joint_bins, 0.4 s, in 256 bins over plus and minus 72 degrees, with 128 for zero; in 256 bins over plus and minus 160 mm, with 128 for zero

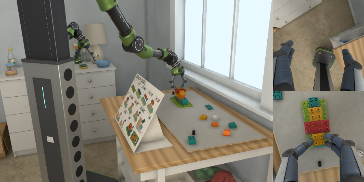R joints 18 28 49 -39 -60 -136, 570 -472 95, -28 -13 -95, -59 81 6, 25, tips 0 -20 144, 12 22 146, -12 22 146. L joints 8 -2 122 37 -104 103, 475 221 281, 19 10 -98, 19 -98 -6, 126, tips 0 75 145, 12 -74 147, -12 -74 147. Torso joints 757. Base. Camera -1102 -1009 634, 85 44 -30, 45 -89 -4

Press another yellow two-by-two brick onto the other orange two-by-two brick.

128 129 125 127 130 130 22 128 128 128 128 128 128 128 128 128 128 128 128 128 128 128 255 128 128 128 128 128 128 128 128 128 128 128 128 128
